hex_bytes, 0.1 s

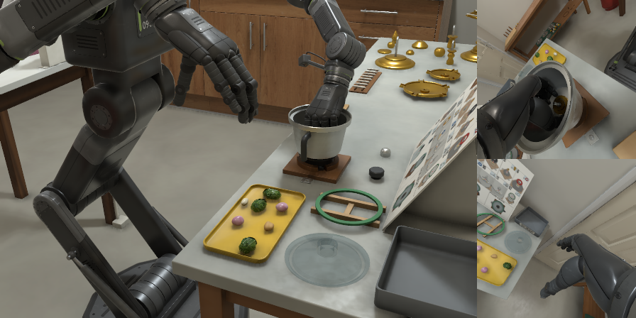R -43 265 694, 0 100 0, 90 0 -44, 96, tips 15 -12 123, 21 106 124, 4 106 125, -13 107 122, -28 104 102. L 176 520 1088, 5 100 -4, 60 0 80, 30, tips 15 -16 124, 15 -78 125, 6 -44 73, -10 -40 63, -21 -39 57. Base. Camera 584, -1 46 89, 100 3 0

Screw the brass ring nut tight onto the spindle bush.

8008008008008008000008008008008008008008008008008008008008008008007FB7FC7FF7EB7ED6E9AFA800800800800800800800800800801801814800800800800800800
